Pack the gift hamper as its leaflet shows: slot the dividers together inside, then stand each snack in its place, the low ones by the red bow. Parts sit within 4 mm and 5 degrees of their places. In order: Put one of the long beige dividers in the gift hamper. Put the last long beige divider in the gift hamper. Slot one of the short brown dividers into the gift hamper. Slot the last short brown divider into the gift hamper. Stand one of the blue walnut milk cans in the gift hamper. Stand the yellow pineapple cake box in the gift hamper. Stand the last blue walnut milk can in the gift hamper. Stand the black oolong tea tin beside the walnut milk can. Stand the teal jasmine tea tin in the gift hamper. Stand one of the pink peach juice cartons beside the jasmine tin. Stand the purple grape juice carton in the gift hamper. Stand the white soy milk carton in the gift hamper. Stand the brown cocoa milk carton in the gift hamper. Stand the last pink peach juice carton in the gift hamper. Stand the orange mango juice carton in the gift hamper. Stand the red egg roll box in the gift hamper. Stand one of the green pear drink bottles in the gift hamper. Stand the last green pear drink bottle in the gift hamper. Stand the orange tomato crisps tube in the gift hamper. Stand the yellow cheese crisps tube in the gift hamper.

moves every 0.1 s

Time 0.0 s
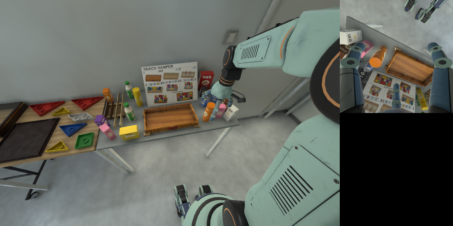C551 R560611349500600500401500486142t500418647i571541647m429541647e554514271

hold
B503502501
B511507505
B522514510
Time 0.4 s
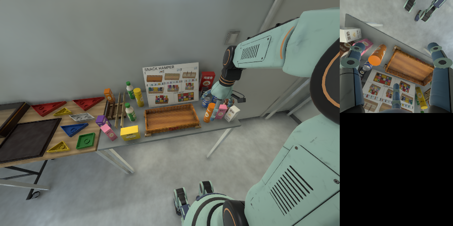C551 R560611350499600500401499486142t500418647i571541647m429541647e554514271

B532521514
B541526517
B547530520
B550533522
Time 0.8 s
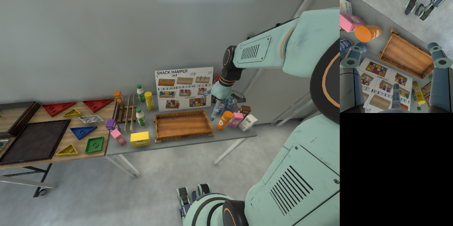C551 R560611349500600500401500486142t500418647i571541647m429541647e556514268

B551534523
B550534522
B547531520
B543528519
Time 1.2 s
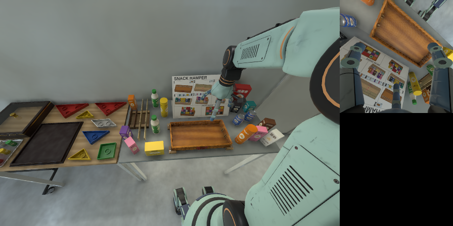C551 R560611349500600500401500486142t500418647i571541647m429541647e557514268

B534522515
B525516511
B515510507
hold
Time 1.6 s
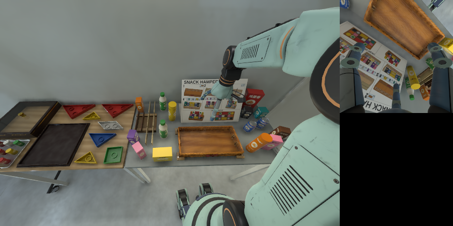C552 R560611349500600500401500486142t500418647i571541647m429541647e555514270

hold
hold
hold
hold
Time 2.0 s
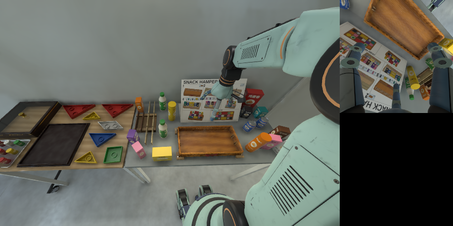C551 R560611349500600500401500486142t500418647i571541647m429541647e554514271

hold
hold
R490497502t500502500i498499500m502499500
R478495504500501500500t500512500i490494500m510494500
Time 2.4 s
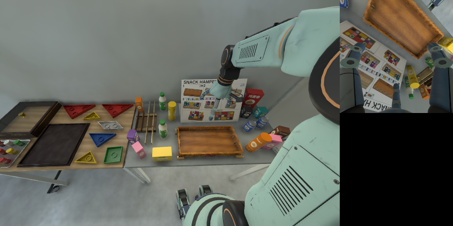C551 R557610350500600500401500486142t500420647i569540647m431540647e554514271

R465501507i490494500m510494500
R456509508500501500500t500510499i491495499m509495499
R452513509500502500500t500507499i491495499m509495499
R451514510t500506500i490495500m510495500
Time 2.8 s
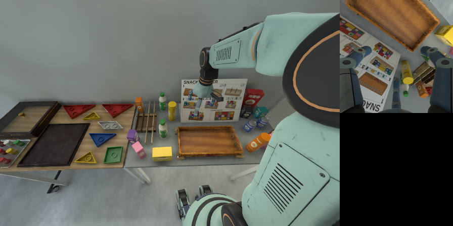C551 R538614353501600500401501489114t500434646i556532646m444532646e550515275

R451514510500501501500t500506500i489494500m511494500
R451514509500502501500t500506500i489494500m511494500
R452514509t500507500i490494500m510494500
R452513509501501501500t500508500i490494500m510494500
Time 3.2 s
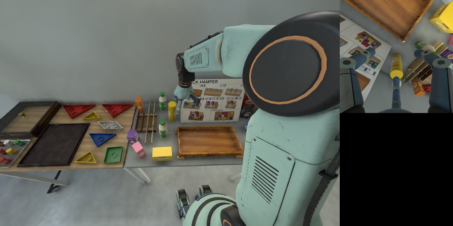C551 R517620357501600499400501491090t500441646i544525647m456525647e543520283

R451514509501502501500t500508500i490494500m510494500
R452514509t500509500i490494500m510494500
R452515509500501501500t500509500i490494500m510494500
R452516509500502501500t500511500i490494500m510494500
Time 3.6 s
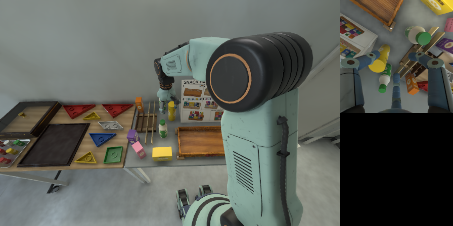C551 R495626361501600499400501493065t500452646i532519647m468519647e533527291

R455520509t500512500i490494500m510494500
R458525509501501501500t500512500i490494500m510494500
R465533507t500512500i489494500m511494500
R472541505500501501500t500512500i490494500m510494500
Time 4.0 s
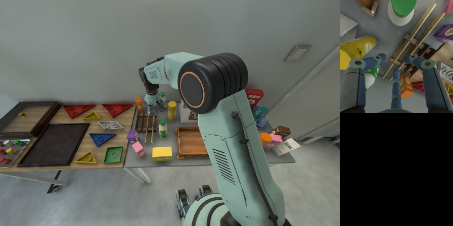C551 R478639364500600500400500495036t500468647i520512647m480512647e522538299

R479543504t500512500i495497500m505497500
R483540504t500512500i497498500m503498500
R488531502501500501500t500502499i496498498m504498498
R494522501t500506497i489493495m511493495
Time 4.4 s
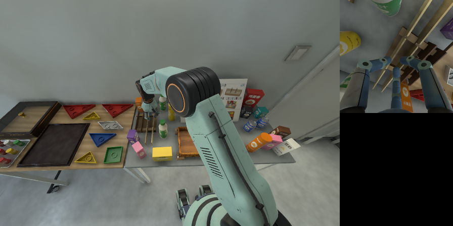C551 R471655366500600500400500496021t500478646i514508646m486508646e516548305

R499512501t500503499i497498498m503498498
R500504500t500510498i491495496m509495496
Rt500513495i487493492m513493492
R500500500t500500502i506503503m494503503
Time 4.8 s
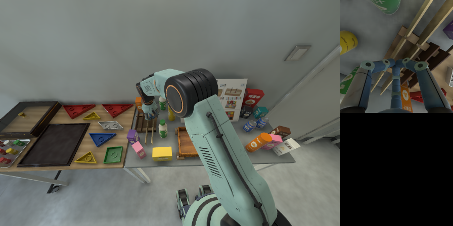C551 R471657366500600500400500496000t500489642i506502642m494502642e515550306

hold
hold
Ri504503502m496503502
Rt500499500
R500501500
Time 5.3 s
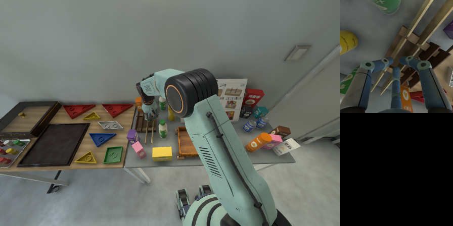C551 R471657366499600500400499496018t500483647i515508647m485508647e515550306

R502506500500501500500
R504512499
R504514499
R501512500
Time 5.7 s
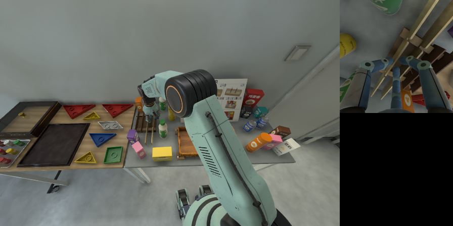C551 R472661366499600500400499497018t500483646i515508647m485508647e515551307

R500507500
hold
hold
R500500500
Rt500505500i495498500m505498500
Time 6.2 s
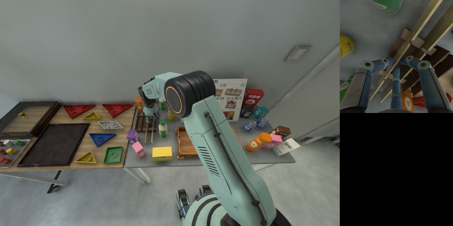C551 R472663366499600500400499497018t500483646i515508647m485508647e514552307

hold
Rt500505500i495497500m505497500
Rt500505500i495497500m505497500
Rt500505500i495497500m505497500
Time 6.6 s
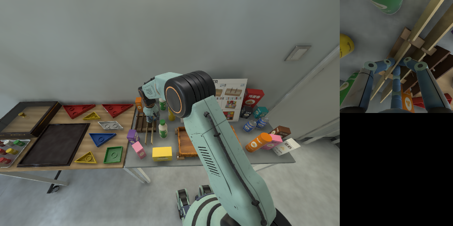C551 R472663366499600500400499497007t500488647i510506647m490506647e514552307

Rt500499500i495497500m501499500
Rt500502499i498498499m502498499
Rt500509495i491493493m510493493
Rt500516492i483489487m518489488
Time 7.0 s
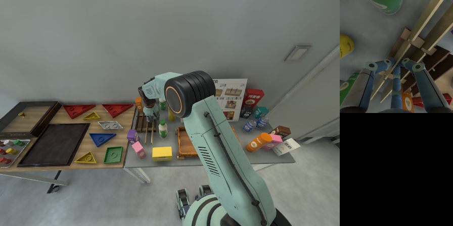C551 R472663366499600500400499497003t500488647i506505647m493505647e514552307

Rt500520489i478486483m522486483
R500498500i480487484m521487484
R500487500i480487484
R500473499500501500500
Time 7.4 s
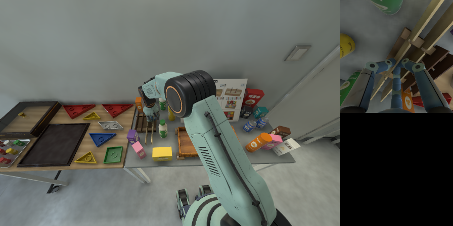C551 R472661366500600500400500497000t500490647i505504646m494504646e515551307

R503459497500502500500
R506451495500504499500
R508446494500505499500
R508447493499505500500
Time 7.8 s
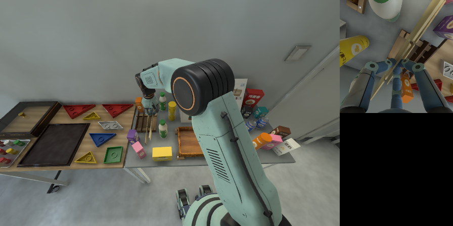C551 R475640364500600501400500502000t500490646i505504646m494504646e520540300

R509448492499505500500
R512450491499507500500
R523466483499513500500
R535484475499519499500
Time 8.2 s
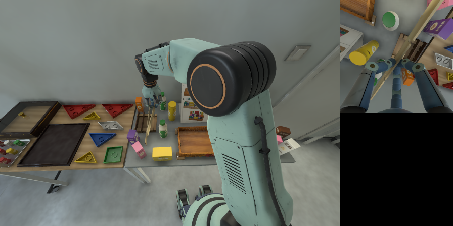C551 R481620358499600500401499515000t500490646i505504646m494504646e527529291

R541495472499523499500
R544500473499525500500
R544506476499524500500
R545512478499524499500
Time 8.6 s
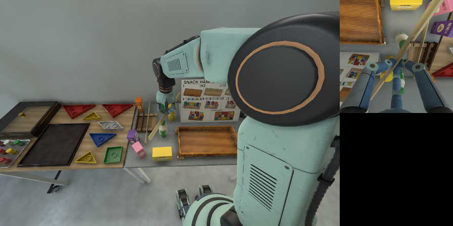C551 R500620347499600499413500549000t500490646i505504646m495504646e538519280

R545516481499524499500
R545518483499524499500
R547519485500524499500
R547519488500523499500
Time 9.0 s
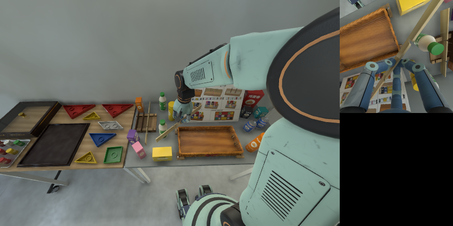C551 R520628339499600499437500578000t500490646i505504646m495504646e546515274

R548519490499523499500
R549519493499523499500
R549519495500523499500
R549519497500523499500
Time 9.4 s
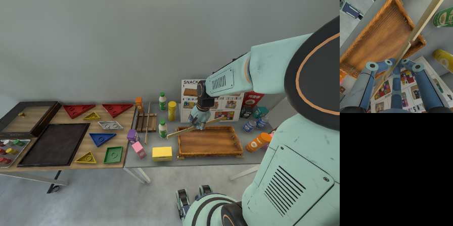C551 R542637336499600498468501595000t500490646i505504646m494504646e550515274

R547518499500521498500
R543519500500520498500
R527519501500513499500
R513518501
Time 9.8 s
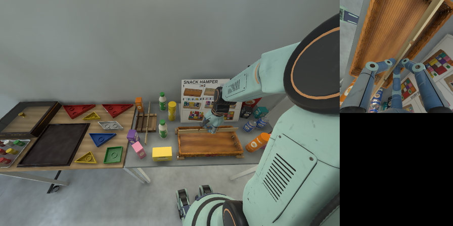C551 R559645336499600498496502600000t500490646i505504646m495504646e554518280

R504512501500501499500
R501505500
hold
hold
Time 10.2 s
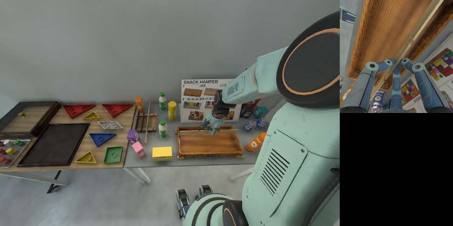C551 R560648336500600498497502600000t500490646i505504646m495504646e555519283

R500500500
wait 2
R500502499499500501500
R500504499499500503500
R501506500499500503500
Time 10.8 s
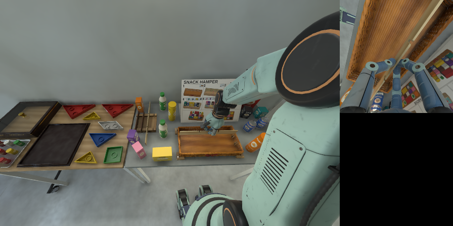C551 R560649336498600497497503600000t500490646i505504646m494504646e555519283

R501507500
R502505500500500501500
R502502500
R501503499500500499500
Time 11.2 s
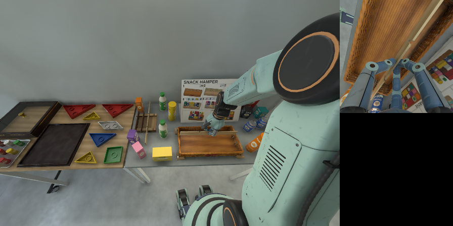C551 R561651336497600497496503600000t500490646i505504646m495504646e556520285

R499505500500500497500
R498505500500500497500
R499505500
R500507500
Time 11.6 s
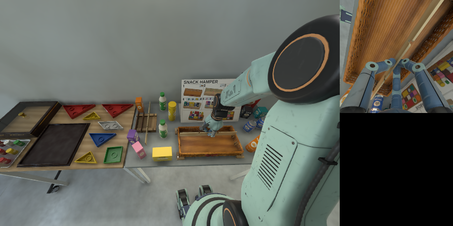C551 R561654336500600497497503600000t500490646i505504646m494504646e555521287

R500509500
R500506500
R500502500
hold
hold
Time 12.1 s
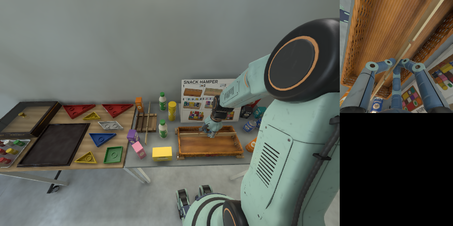C551 R561656336500600497497503600000t500490646i505504646m495504646e556522289

R500508500
R500515500
R500516500
R500513500
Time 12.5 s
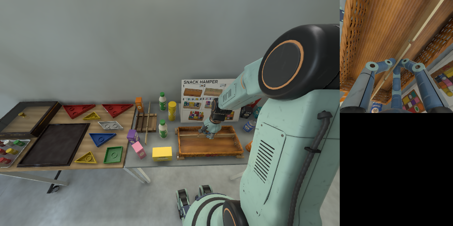C551 R561661335500600496497504600000t500490646i505504646m495504646e556525292

R500509500
R500505500
R500502500
hold
hold
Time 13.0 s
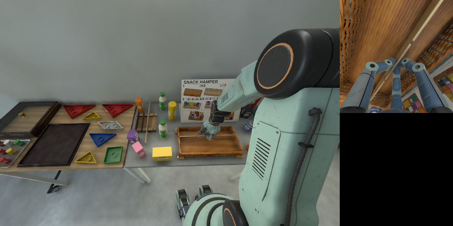C551 R561664336500600497497503600001t500490647i505505646m494505646e556526295

Rt500510495i489493493m511493493
Rt500501500i499500500m501500500
Rt500498500i502501500m498501500
Rt500496500i503502500m497502500
Rt500493499i507503499m493503499
Rt500493499i507503500m493503500
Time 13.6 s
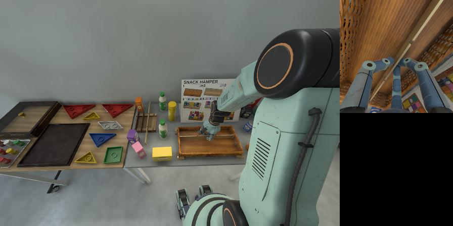C551 R561664336500600497497503600011t500484647i510507646m490507646e556526295

Rt500497500
Ri504501501
hold
hold
R499488500
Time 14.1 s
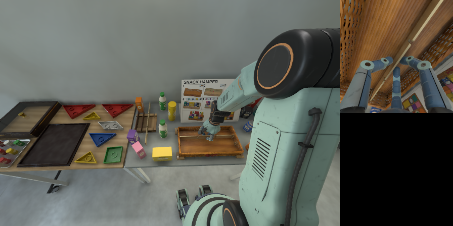C551 R561664336500600497497503600018t500482647i515509646m486509646e556526295

R496476501500498500500m499500500
R482473505500492500500
R467476511500485500500
R458479514500481500500
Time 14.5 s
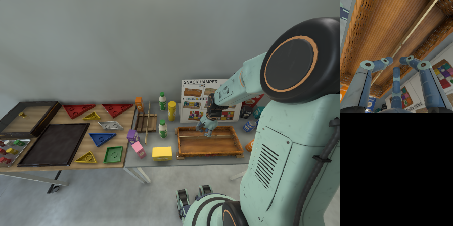C551 R553653338500600497484503599019t500482647i515509647m485509646e552522288

R456482514500480501500
R456483513500480501500
R456483513500480501500
R455483514500479501500
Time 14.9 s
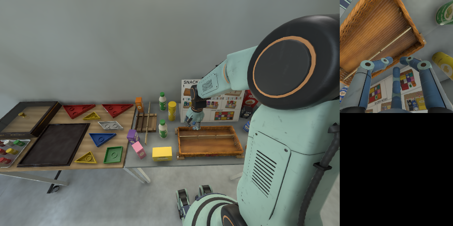C551 R534645344501600497455503589019t500482647i515509647m485509646e546521286

R455483514500479501500
R455483514500479502500
R456483514501480502500
R455484514501480501500
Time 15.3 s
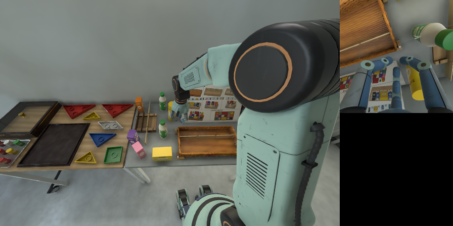C551 R514637350500600498429502571019t500482647i515509647m485509646e540523287

R455487514500479501500
R456499514500479501500
R456512514501480501500
R456520514501480501500
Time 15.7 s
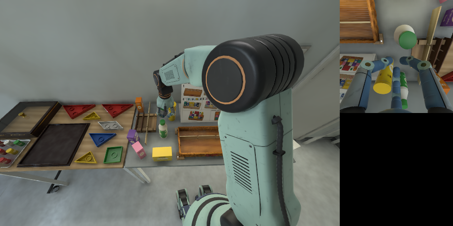C551 R494636356500600499411501545019t500482647i515509647m485509646e531529293

R456522513501480501500
R457523513501480501500
R458523513501480501500
R460522513501481501500
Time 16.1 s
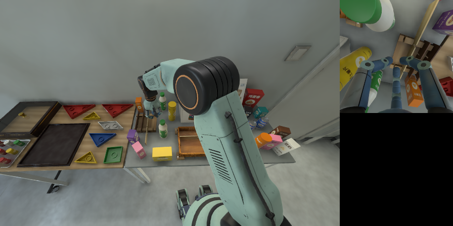C551 R475646362500600499401500515019t500482647i515509647m485509646e519542301

R464521511501483500500
R476519507501489500500
R488517504501495501500
R497510502
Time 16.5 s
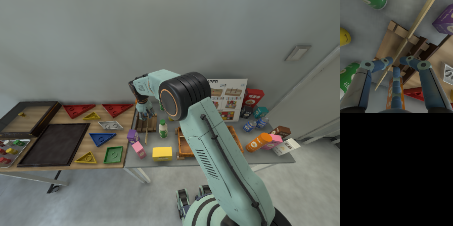C551 R464654365501600500400501497019t500482647i515509647m485509646e511552305

R499504501
R500501500500500500500
hold
hold
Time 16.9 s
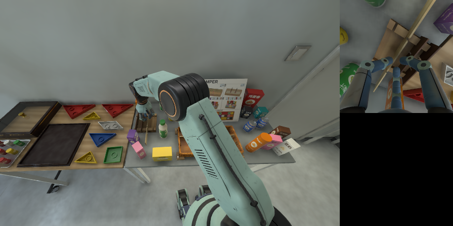C551 R463655365500600500400500497019t500482647i515509647m485509646e511553305

hold
R500507500
R500515500
R500517500
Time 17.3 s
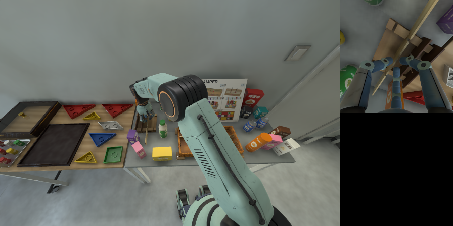C551 R463660365500600500400500497019t500482647i515509647m485509646e510554306

R500514500
R500508499
hold
R500500500
hold
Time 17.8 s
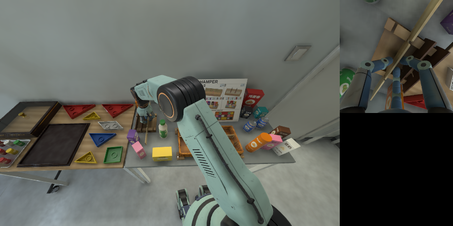C551 R463663365500600500400500497019t500482647i515509647m485509646e509556307

Rt500506500i496498500m504498500
hold
Rt500506500i496497500m504498500
Rt500506500i495497500m504497500
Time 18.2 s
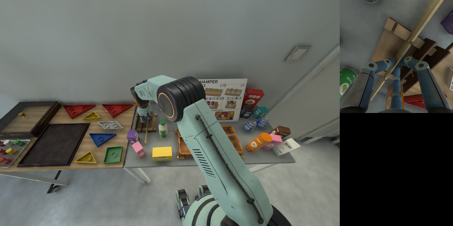C551 R463663365500600500400500497010t500488647i511507647m488507646e509556307

Rt500506500m504497500
Rt500500499i500500499m504497500
Ri501500499m505497500
Rm505496499
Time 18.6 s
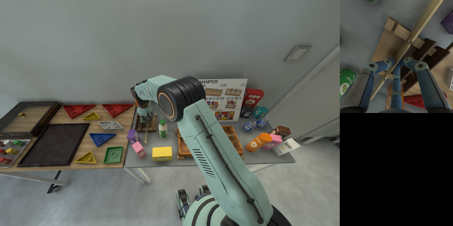C551 R463663365500600500400500497007t500488647i510507646m492506647e509556307

Rt500505498i496497498m504497497
Rt500513494i487492493m511493492
Rt500519490i480488487m517488486
Rt500520489i481487486m518486485
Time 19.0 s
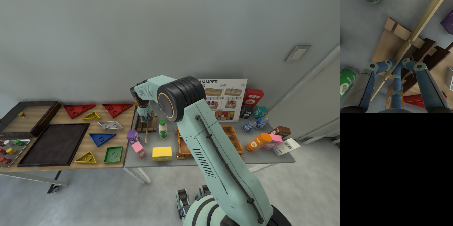C551 R463663365500600500400500497000t500490646i506505645m495505645e509556307

R500498500t500519489
R500487500i482488486
R502474499t500518490
R507462497500503501500m517486486
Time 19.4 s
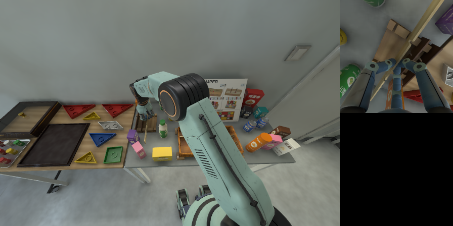C551 R464655365500600500400500498000t500491646i506505645m495505645e511553306

R512454495500506500500
R515451494500507500500m519487485
R516451493499508500500
R517451493499508500500
